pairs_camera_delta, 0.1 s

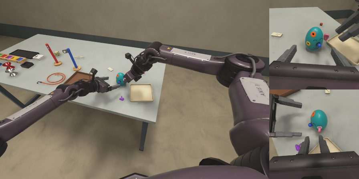R -46 -59 711, -43 32 84, 63 -56 54, 26. L -143 -48 740, 60 -21 77, 75 48 -45, 100. Camera 1384, 0 -68 -74

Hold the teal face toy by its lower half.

R: position x=+4 y=-13 z=+2 rotation rx=+0.0 ry=+5.3 rz=+4.0 | L: position x=+9 y=+1 z=+13 rotation rx=+0.8 ry=-1.1 rz=-1.0
